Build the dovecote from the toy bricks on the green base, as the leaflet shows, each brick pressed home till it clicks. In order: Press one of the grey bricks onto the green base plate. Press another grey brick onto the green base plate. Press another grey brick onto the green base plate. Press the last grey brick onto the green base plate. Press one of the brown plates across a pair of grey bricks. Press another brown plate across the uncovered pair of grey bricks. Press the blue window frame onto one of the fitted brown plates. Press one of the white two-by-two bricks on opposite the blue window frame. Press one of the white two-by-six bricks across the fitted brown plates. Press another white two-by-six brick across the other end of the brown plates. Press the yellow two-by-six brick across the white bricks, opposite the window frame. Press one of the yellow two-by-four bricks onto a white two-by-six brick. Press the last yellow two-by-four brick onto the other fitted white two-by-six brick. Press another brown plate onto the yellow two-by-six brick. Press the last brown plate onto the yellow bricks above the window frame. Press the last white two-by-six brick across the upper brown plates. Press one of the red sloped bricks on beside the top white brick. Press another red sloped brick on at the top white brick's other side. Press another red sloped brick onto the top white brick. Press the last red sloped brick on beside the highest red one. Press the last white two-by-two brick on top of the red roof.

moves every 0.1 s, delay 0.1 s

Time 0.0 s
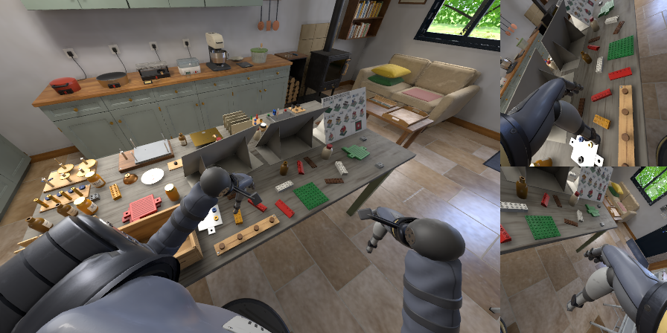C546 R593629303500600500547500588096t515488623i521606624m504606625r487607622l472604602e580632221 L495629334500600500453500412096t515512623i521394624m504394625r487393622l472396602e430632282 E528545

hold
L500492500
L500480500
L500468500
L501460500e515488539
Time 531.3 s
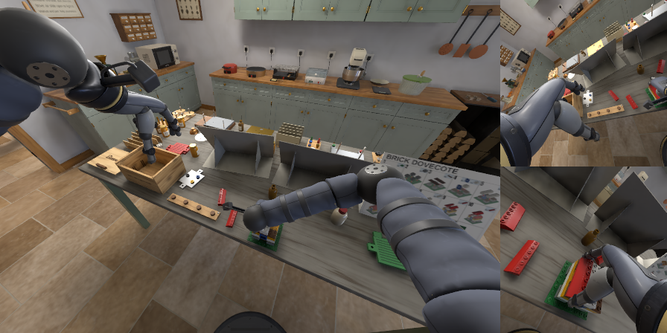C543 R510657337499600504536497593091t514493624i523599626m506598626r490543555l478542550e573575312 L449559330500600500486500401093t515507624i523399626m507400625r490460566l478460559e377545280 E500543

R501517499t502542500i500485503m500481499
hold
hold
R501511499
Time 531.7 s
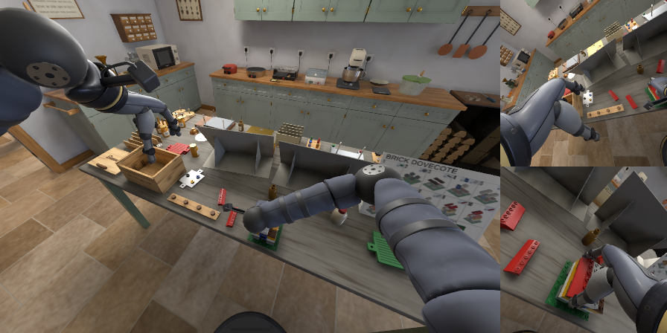C543 R510658338499600505536496593091t514494624i523600626m505599625r490543555l478542550e573576313 L449559330500600500486500401093t515507624i523399626m507400625r490460566l478460559e377545280 E500543

R501507500
R501504500
R501501500
R501500500
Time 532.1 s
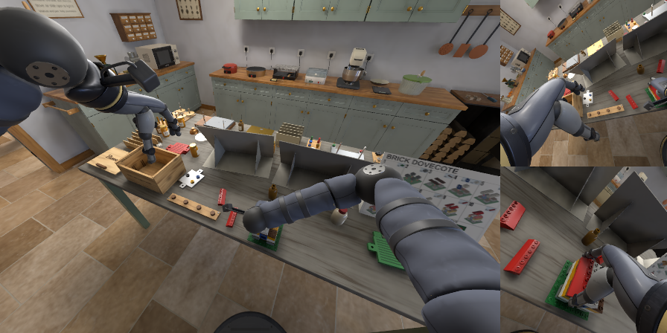C543 R510658336500600504536496593091t514494624i524601626m506600625r490543555l478542550e574575312 L449559330500600500486500401093t515507624i523399626m507400625r490460566l478460559e377545279 E500543

hold
hold
R501500500t501530502i499487503m500484500
Rt500510501i500496501m500495500
R500500500t500499500i500501500m500501500
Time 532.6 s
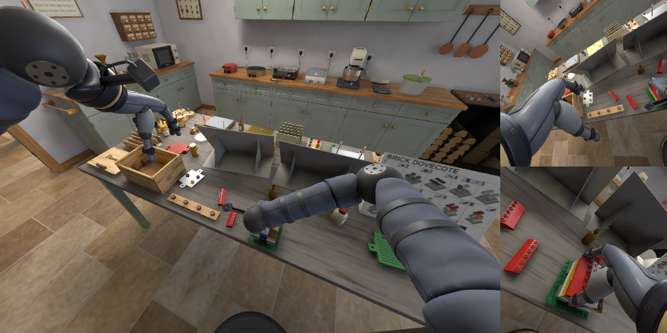C544 R510657336500600503536497593091t514494624i524601626m506600625r490543555l478542550e574575312 L449559330500600500486500401093t515507624i523399626m507400625r490460566l478460559e377545279 E500543

Rt500498500i500502499m500502500
R500498500t500498500m500503500
R501495500t500498500m500504500
R502485501500502500500
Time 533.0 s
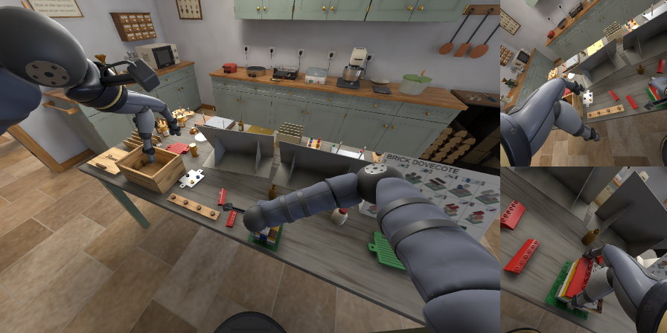C544 R510657336499600503536497593096t514490623i524600626m506604625r490543555l478542550e574575312 L449559330500600500486500401093t515507624i523399626m507400625r490460566l478460559e377545279 E500543

R506474505500505500500e506483502
R519472514499509500500t500499500i500504499m500501500r500499502l500499501e515479500
R533476524499512500500t501499500i500506498m500501500r500499504l500499503e525482496
R543484530499515500500r500498507l501498506e526487494
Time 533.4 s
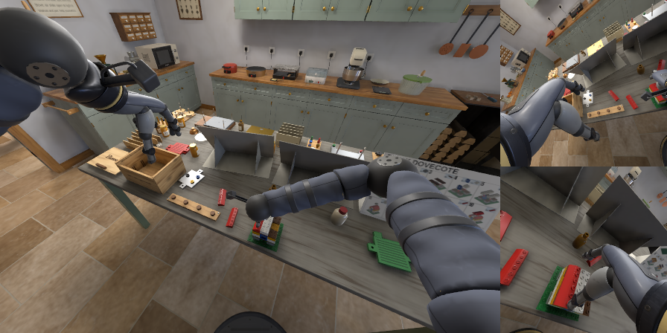C544 R518646342500600502547498588096t514489623i524602626m506605625r490542557l478541552e581568311 L449560330500600500486500401093t515507624i523399626m507400625r490460566l478460559e377545279 E500543

R547492533499516500500l501500504e526493492
R547500535499516500500r500500503l500500502e522497492
R546508534499515500500i500504499r500500502l500500502e516502493
R544517532499515500500r500500502e509508495
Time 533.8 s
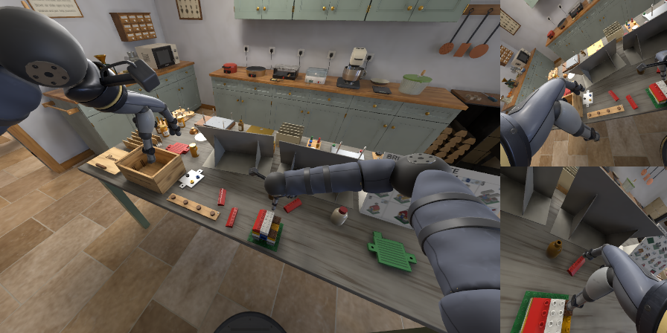C544 R538645356500600501566500575096t515488623i523603625m506606625r490541563l478540556e590566308 L449559330500600500486500401093t515507624i523399626m507400625r490460566l478460559e377545279 E500543

R541525529499515500500r500499503e503512497
R532534523500515500500r500500502l500500502 L500500500
R522539516500513500500
R511536508500509500500r500500501l501500501
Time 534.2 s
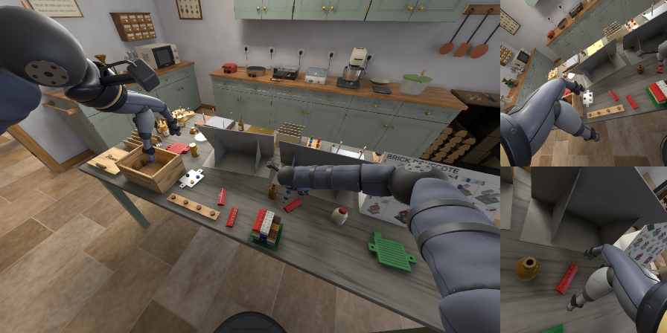C544 R552659366499600499581501559096t515488623i524606624m506606625r490540566l478540559e588574307 L449559330500600500486500401093t515507624i523399626m507400625r490460566l478460559e377545279 E500543

R503529503500506500500
R499516500l501499501
R500505499
hold
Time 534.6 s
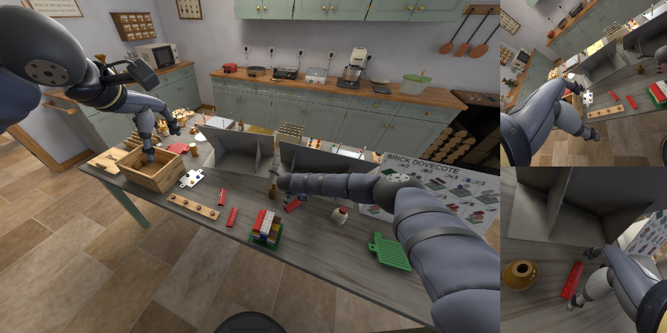C544 R553667367499600499584501554096t515488623i524606624m506606625r490540566l479539560e585579307 L449559330500600500486500401093t515507624i523399626m507400625r490460566l478460559e377545279 E500543

hold
R500510500501500499500
R500520500e491509500
R500524500
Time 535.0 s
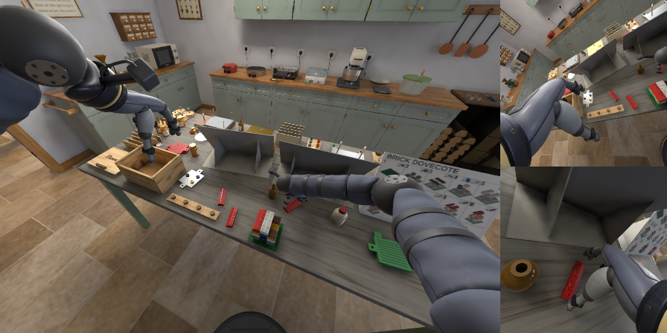C544 R553670367500600500584500555096t515488623i524606624m506606625r490540566l479539560e584580307 L449559330500600500486500401093t515507624i523399626m507400625r490460566l478460559e377545279 E500543

R501519501t500504501i500493501m500496500
R500512500501500500500i500492501m500495500
R500504500i500493501m500495500
Ri500500501m500495500
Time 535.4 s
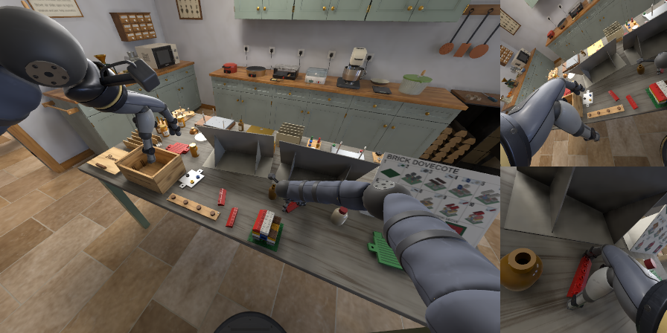C544 R553676368500600500584500555096t515490624i524600625m506602625r490540566l479539560e581584307 L449559330500600500486500401093t515507624i523399626m507400625r490460566l478460559e377545279 E500543

Rm501495500
Rt500504501i500498500m501500500
Rt500517503i500489501m500494500r500500498l500500499
Rt500532503i499483502m500487500r500500497l500500497
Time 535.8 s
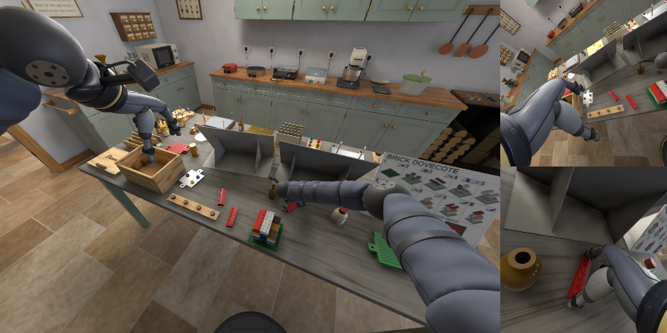C544 R553676368500600501584500555094t515491624i524600625m506600625r490540566l479539560e581584307 L449559330500600500486500401093t515507624i523399626m507400625r490460566l478460559e377545279 E500543

Rt501543501i499480502m499481499l501500497
Rr500500497
R501498500t502541500i499479502m500480499r500500497l501501497
R500487500500498499500t502540500i499478502m500479499
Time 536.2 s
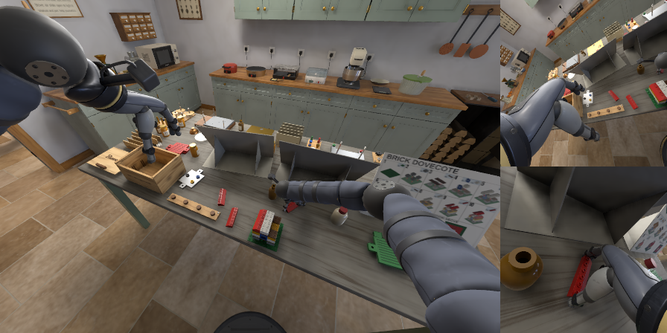C544 R553676367500600500584500555091t515494624i524600625m506600625r490540562l479539556e581584307 L449559330500600500486500401093t515507624i523399626m507400625r490460566l478460559e377545279 E500543

R499474499500496499500r500500497l500500498
R495461494500492500500r500500497l500500498e521473500
R490455486500488500500e524467499
R484455478500485500500e522468498
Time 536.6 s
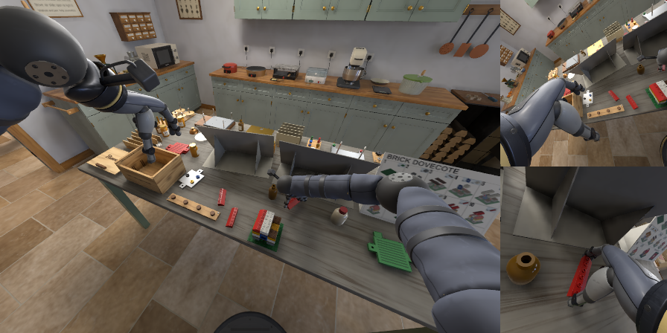C544 R551661365500600501577499564090t515494624i524599625m506599625r490540559l479540553e589574307 L449559330500600500486500401093t515507624i523399626m507400625r490460566l478460559e377545279 E500543

R478459471499484500500r500501498l500501498
R474465465499484500500
R470471462500484500500
R468479458500485500500r499501499l500501499e501488501
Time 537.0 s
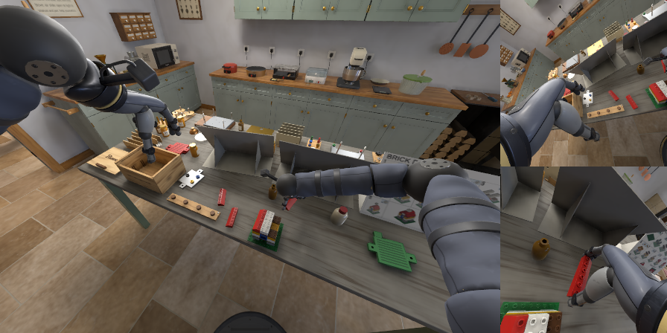C544 R540646351500600501560499580090t515494624i524599625m506599625r490541557l479541551e595565306 L449559330500600500486500401093t515507624i523399626m507400625r490460566l478460559e377545279 E500543

R467486457499485500500e493493504
R469497460499485500500e490499505
R473507465499487500500r500502499
R483516478499491500500
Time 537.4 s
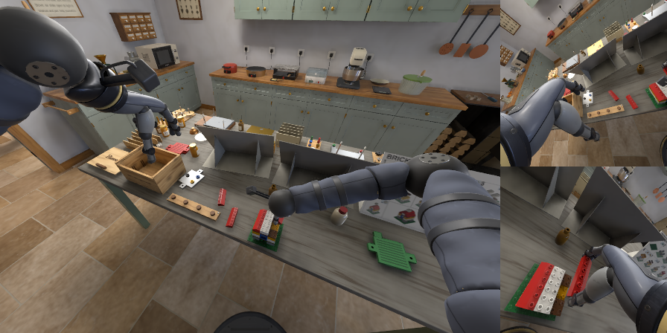C544 R527644334500600501542499591090t515494624i524599625m506599625r490542556l478542551e591565308 L449559330500600500486500401093t515507624i523399626m507400625r490460566l478460559e377545279 E500543

R492521490500494500500
R498515497
R500505499
hold
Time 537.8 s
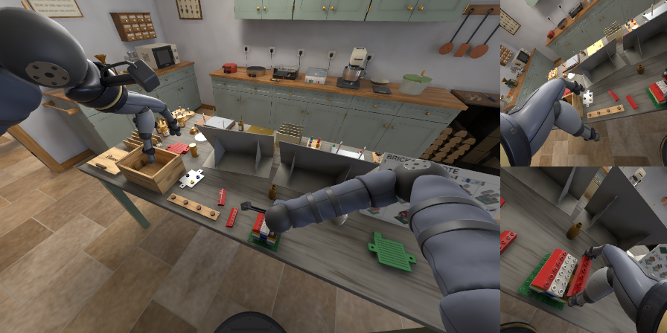C544 R525650331500600501537499593090t515494624i524599625m506599625r490543556l478542551e589569308 L449560330500600500486500401093t515507624i523399626m507400625r490460566l478460559e377545279 E500543

hold
R499506499499500500500
R498513498
R498515499e492506502
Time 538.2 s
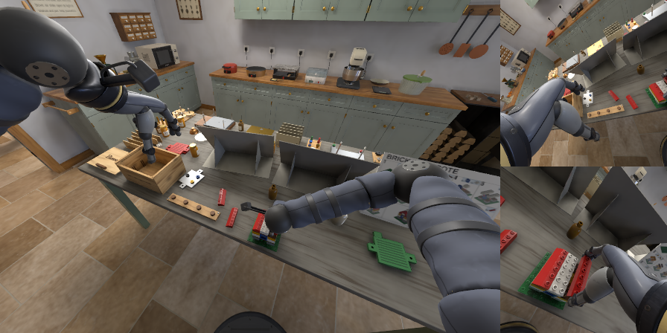C544 R525651331500600500537500593090t515494624i524599625m506599625r490543556l478542551e589569308 L449560330500600500486500401093t515507624i523399626m507400625r490460566l478460559e377545279 E500543

R498514500500500499500e493506502
R498510501e495506501
R499507499
hold
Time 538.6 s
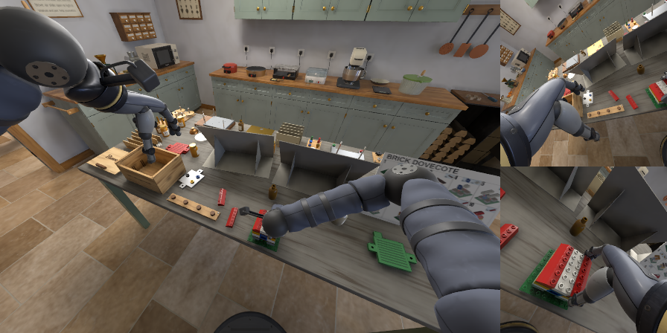C544 R524657331501600500537499593090t515494624i524599625m506600625r490543556l478542551e587573308 L449559330500600500486500401093t515507624i523399626m507400625r490460566l478460559e377545279 E500543

hold
Rt502539500m499479499
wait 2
R502501500500498500500
R503501501500497500500
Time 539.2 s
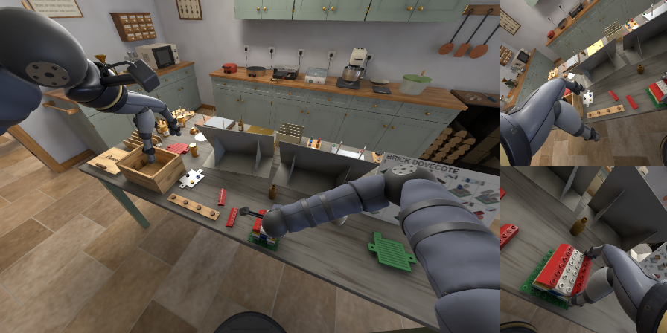C544 R524657331501600500536500593090t516494624i524599625m506599625r490543556l478542551e587572308 L449560330500600500486500401093t515507624i523399626m507400625r490460566l478460559e377545279 E500543

R502501500
R501502500500500500500
R500502500
hold
R500502499
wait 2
R501501500
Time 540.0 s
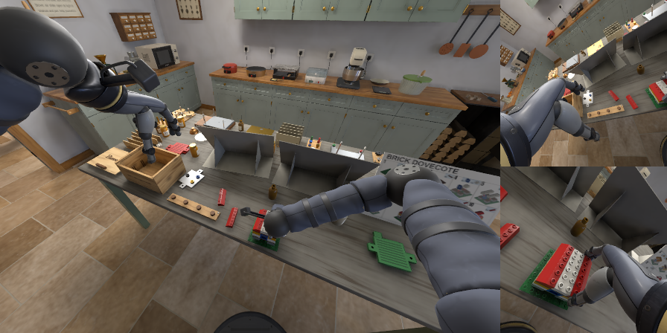C544 R525657331501600500535500594090t516494624i524599625m506599625r490543556l478542551e588572308 L449559330500600500486500401093t515507624i523399626m507400625r490460566l478460559e377545279 E500543

R501501500500499500500
Rt500538501
R501502500
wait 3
R501502500500499500500
hold
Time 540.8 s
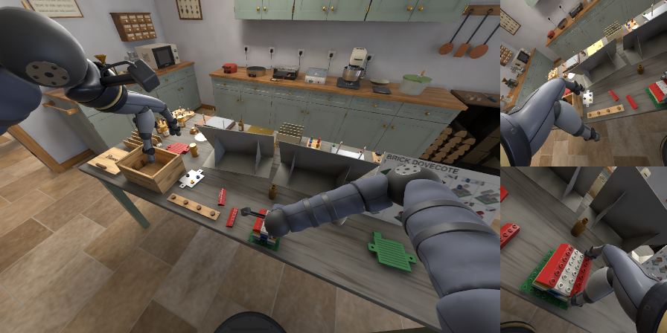C544 R525657331501600500534500594091t516493624i524599625m506599625r490543556l478542551e588572308 L449559330500600500486500401093t515507624i523399626m507400625r490460566l478460559e377545279 E500543

Rt499539501m500480500
R501505499
R501509499
R501512499
R501515499t498539501i500479502
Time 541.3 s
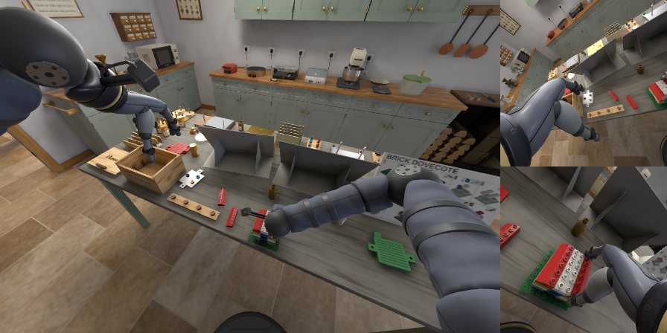C543 R525657331500600501534499594091t516493624i523599625m506599625r490543556l478542551e588573308 L449559330500600500486500401093t515507624i523399626m507400625r490460566l478460559e377545279 E500543

R501517499
R501517499t501542500i499480502m500481499
R501517499
hold
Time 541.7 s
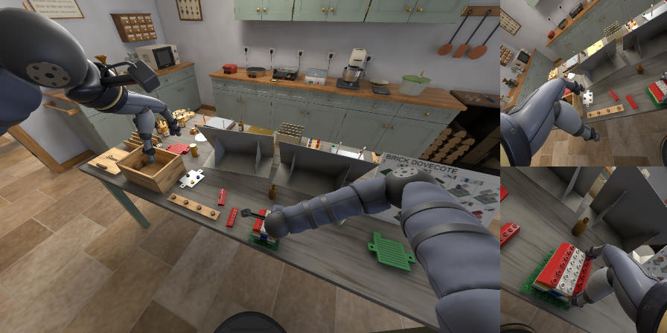C543 R525659332500600502534498594090t514494624i523599625m506599625r490543556l478542551e588575309 L449559330500600500486500401093t515507624i523399626m507400625r490460566l478460559e377545280 E500543

R502512500
R502508500e498499501
R502504500
R502501500
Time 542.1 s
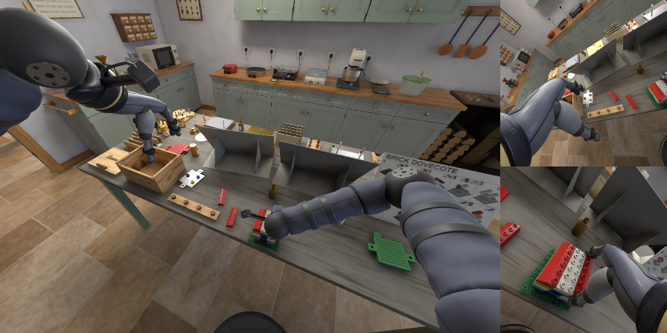C543 R525658332501600502534498594090t515494624i523600625m506599625r490543556l478542551e587573309 L449559330500600500486500401093t515507624i523399626m507400625r490460566l478460559e377545280 E500543

hold
R501501500
hold
hold
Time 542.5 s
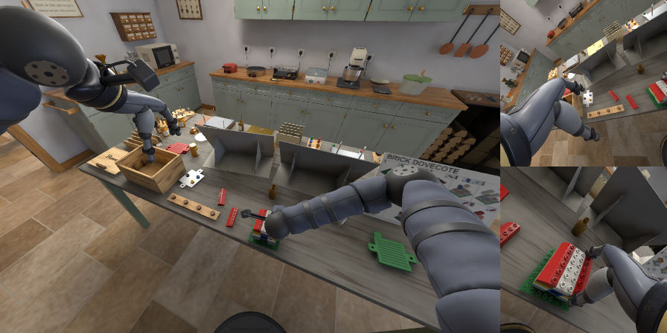C544 R525658331501600501534499594090t515494624i523600625m506600625r490543556l478542551e588573308 L449559330500600500486500401093t515507624i523399626m507400625r490460566l478460559e377545279 E500543

Rt501531501i499484502m500485500
R500500500t500510501i500495501m500495500
Rt500499500i500501500m500501500
Rt500498500i500502500m500502500
R500499499t500497500i500500501m500503500
R501495500t500498499i500502500m500504500 L501503500t500503499i500496499m500496500
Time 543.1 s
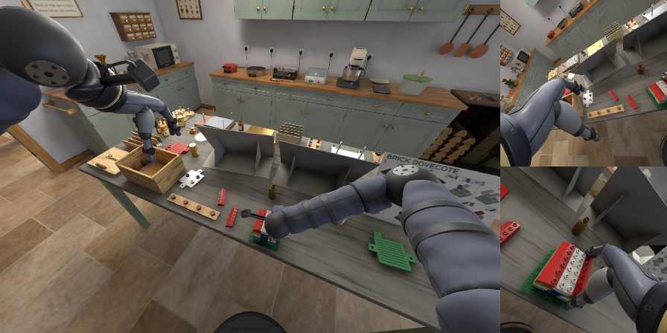C544 R525658331501600500533499594096t515490624i524604625m506602625r490543556l478542551e588573308 L449559330500600500486500401093t515507624i523399626m507400625r490460566l478460559e377545279 E500543

R502482500499499500500t500497499i500503499m500504500r500498504l500499504 L506518504t500505499i500495499m500494500
R503467500500497500500i500503499r500499504l500499503e511478499 L512535508500501500500
R507453500500494500500r500498507l501498505e519466496 L516549511
R512444500499492500500t500507502i500493502m500494501r500499507l501498506e525458491 L518557512500501500500
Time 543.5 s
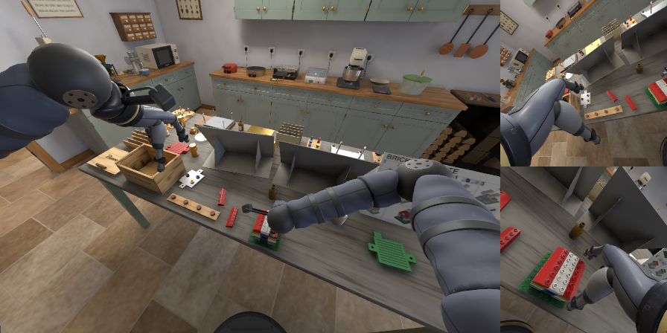C544 R526645331501600500529500596096t515487623i524607624m506606625r490541560l478540554e593564307 L454573333500600500486500401096t515512623i523395625m507394625r490460566l478460559e378550281 E500543

R515439500499491500500i500492502 L520560513500502500500
R517438500500491500500m500494500l500500503 L521561513
R518437500500491500500t500505501m501500500e532461474 L520561512501501500500e511525512
R519438499499491500500t500510501i500497500m500498500r500500499l500501499e531462470 L520561512501501500500
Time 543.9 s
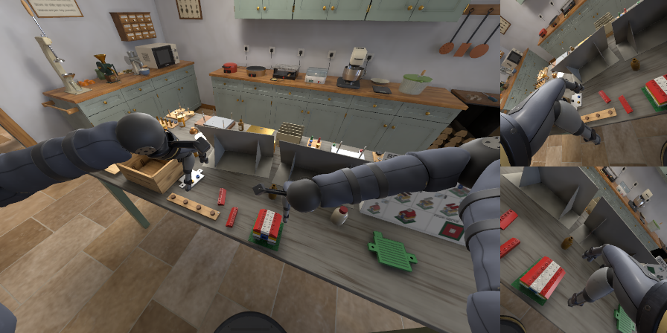C544 R533618331501600500516500599089t515495625i524599626m506600625r490540566l479539559e606546298 L462598338500600499483499401096t515512623i523395625m507394625r490460566l478460559e382561287 E500543

R518438499499490500500t500502500i500499500r500499500l501500500e531467466 L519561513501502500500
R519438499499490500500t500505501i500497501m500495500r500500499l501500499e528475464 L518562513
R519438500499491500500t500494499i500502500m500500499r500500501l500500501e524479465 L518562513501501500500
R519438500500491500500m500501500e520483467 L519562512501501499500
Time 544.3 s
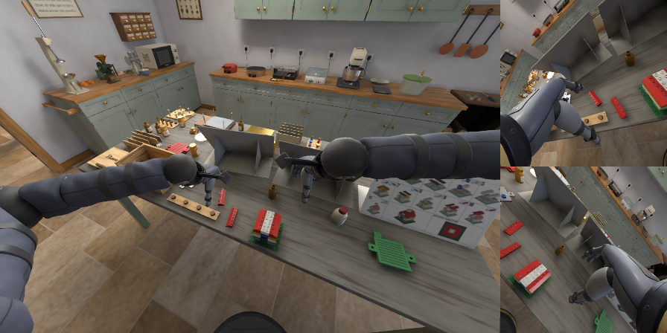C544 R542592330500600499502501600082t515500626i524597626m506597625r490540565l479539559e619535283 L470625344499600500481500402096t515512623i523395625m507394625r490460566l478460559e389574292 E500543

R519438500500491500500i500502499e516486470 L518562512500501500500
R519440500499491500500e513489474 L517561512500501500500
R517446500499492500500 L515559511501501500500
R514456500500493500500 L513556510501501500500
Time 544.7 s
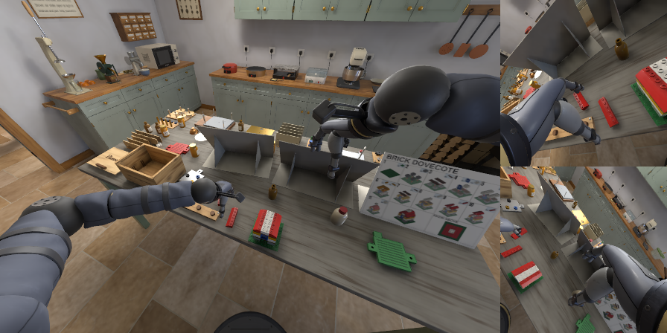C544 R549569330500600499491501600089t515495624i524598625m506599625r490540566l478539560e624531274 L477648348500600499479499402096t515512623i523395625m507394625r490460566l478460559e396584294 E500543

R508475500 L508547507501501500500
R503492500 L504534504
L501518502
L499506501
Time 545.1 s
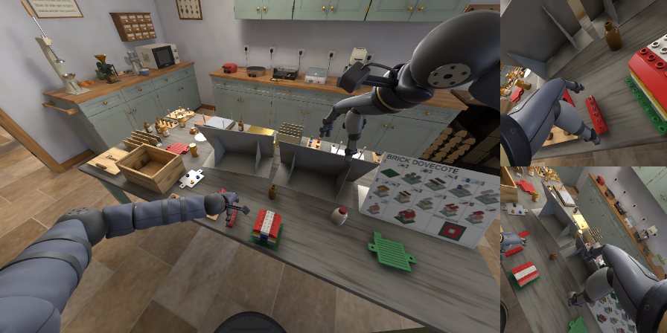C544 R552560330500600499486501599089t515495624i524599625m506599625r490540566l478539560e625529270 L480666350499600500478499402096t515512623i523395625m507394625r490460566l478460559e404595294 E500543

hold
hold
hold
hold
L500510500e502502500
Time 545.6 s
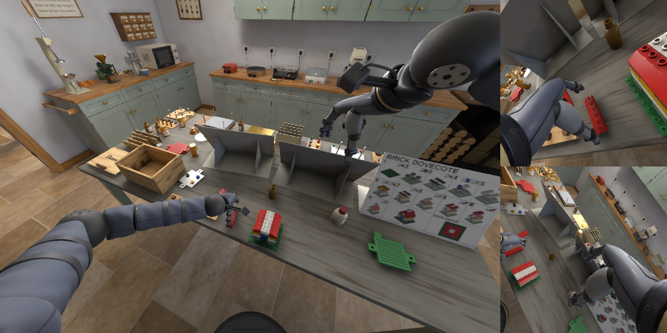C544 R552560330500600499486501599089t515495624i524599625m506599625r490540566l478539560e625529270 L480667350499600500478500402096t515512623i523395625m507394625r490460566l478460559e404595293 E500543

L500521500500500499500e505507499
L500524499
L499519500t500496501i500504500m500505500
L499512500t500495501i500505500
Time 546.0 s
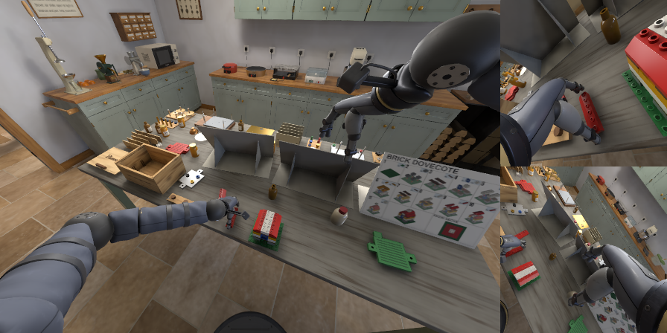C544 R552560330500600499486501599089t515495624i524599625m506599625r490540566l478539560e625529270 L480675350500600500478500402096t515511623i523397625m507395625r490460566l478460559e406598292 E500543

Lt500494501i500504500m500505500
L500502499t500497501i500497499m500505500
Lm500506500
Lt500497501m500505500
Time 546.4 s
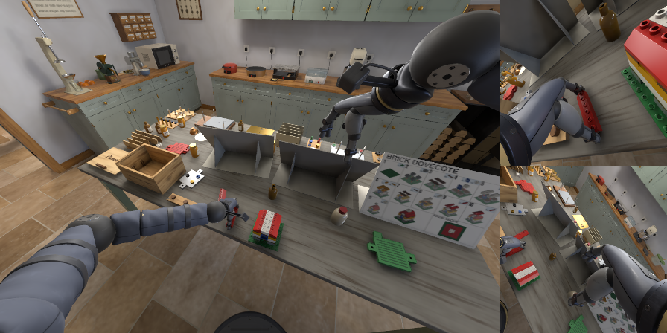C544 R552560330500600499486501599089t515495624i524599625m506599625r490540566l478539560e625529270 L480676350500600500478500402096t515511623i523398626m507402625r490460566l478460559e406599292 E500543

Lt500490502i500501500m500503500
Lt500475503i500508502m500510500r500500498l501500498
Lt501461503i500515503m499517500r500500497
Lt501458501i499518503m499519499l501500497
L500499500r500500497
L500486499500501500500r500500497l500500498
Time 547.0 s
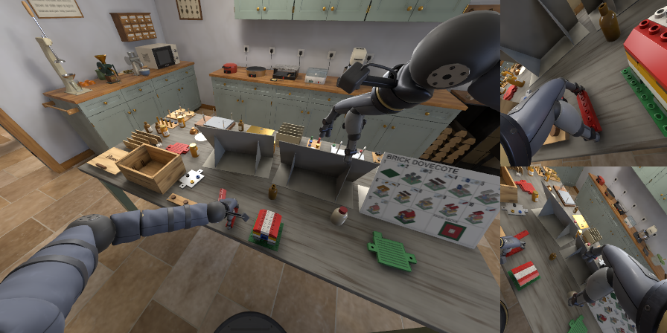C544 R552560330500600499486501599089t515495624i524599625m506599625r490540566l478539560e625529270 L480676351501600500478501402092t515508624i523400626m506403625r490460563l479460557e406599292 E500543

L502471499500502500500m500519499r500500497l500500498
L508456497500502500500e494479509
L517450492499503500500t502459501r500500497l500499498e498477512
L528451487499504500500e507482515
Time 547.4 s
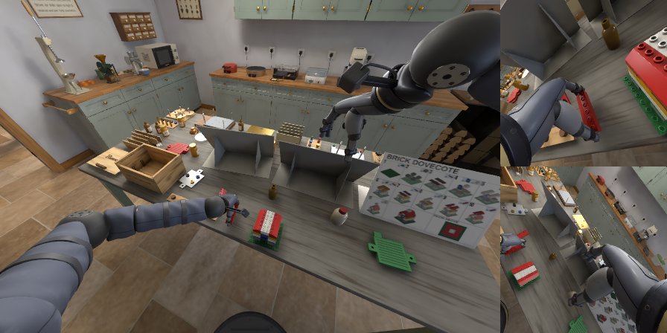C544 R552560330500600499486501599089t515495624i524599625m506599625r490540566l478539560e626529270 L482663349501600501476501403092t514508624i523400626m506403625r490460560l479460555e404592295 E500543

L537456483500504501500e516487517
L545464480500504501500r500499498l500499498
R500499500 L549472479500504500500
L549486478499504500500
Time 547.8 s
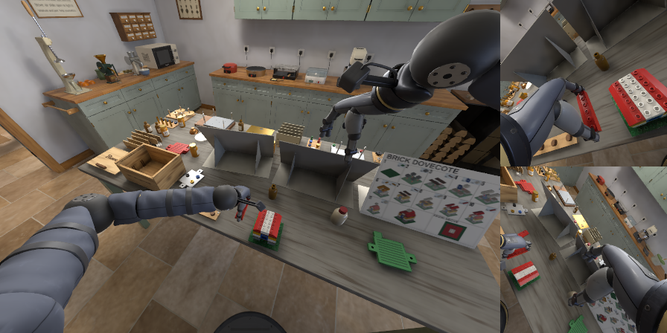C544 R552560330500600499486501599089t515495624i524599625m506599625r490540566l478539560e625529270 L496646343500600501471501404092t514508624i523400626m506403625r490460558l478459553e410588301 E500543

L545500479499504500500r499499499e538506511
L530514486500503500500
L514521494
L504516498t503459501r500498499l500500499
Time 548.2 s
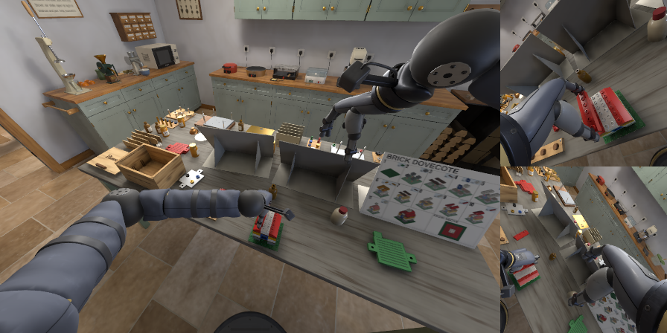C544 R551560330500600499486501599089t515495624i524599625m506599625r490540566l478539560e625529270 L514646335500600500465500406092t514508624i523400626m506403625r490458556l478458551e425592305 E500543

L500506500
hold
hold
L500502499500500498500
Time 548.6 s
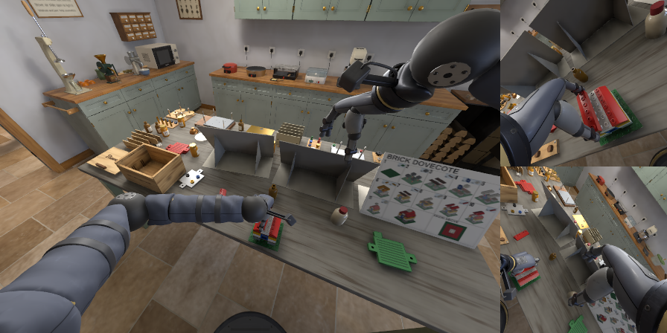C544 R552560330500600499486501599089t515495624i524599625m506599625r490540566l478539560e626529270 L515649335500600500465500406092t515508624i523400626m506403625r490457556l478458551e426593304 E500543

L500504499500499497500
L500505500
L500505501500499499500
L500504500
